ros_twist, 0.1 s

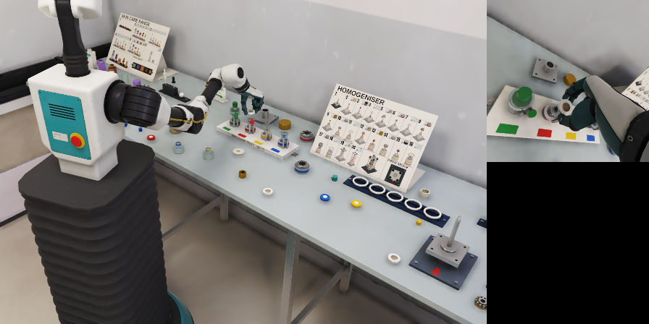R 688 -291 123, 0 0 -100, 82 -58 0, 30, tips 16 22 124, 24 67 125, 6 68 125, -10 41 61, -22 40 55. Base. Camera -993 -837 1017, 79 27 -55, 34 -94 2

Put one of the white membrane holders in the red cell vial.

twist: {linear: {x: 0.012, y: -0.006, z: -0.050}, angular: {x: 0.00, y: 0.00, z: 0.00}}
gripper: {position: 0.016}
thumb: {thumb_x: 0.000, thumb_y: 0.000, thumb_z: 0.000}
index: {index_x: 0.000, index_y: 0.000, index_z: 0.000}
middle: {middle_x: 0.000, middle_y: 0.000, middle_z: 0.000}
ring: {ring_x: 0.000, ring_y: 0.000, ring_z: 0.000}
little: {little_x: 0.000, little_y: 0.000, little_z: 0.000}
cmd_vel: {linear: {x: 0.000, y: 0.000}, angular: {z: 0.00}}
